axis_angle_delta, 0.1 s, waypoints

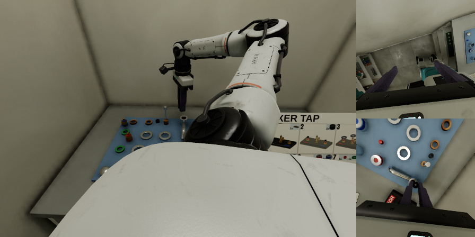R 184 -706 989, 0 0 -100, 49 -87 0, 19. L 316 199 1378, 0 0 -100, 0 -100 0, 128. Base. Head -79 37. Camera 86 -85 1390, 15 -79 -60, -98 -18 0

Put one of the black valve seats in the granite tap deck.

right position: -7.1 -1.0 0.4; rotation: 0.01 0.02 1.00 9.5; gripper: 0.0
left position: 0.0 0.0 0.0
base: 0.0 0.0 0.0
head: 0.7 0.0
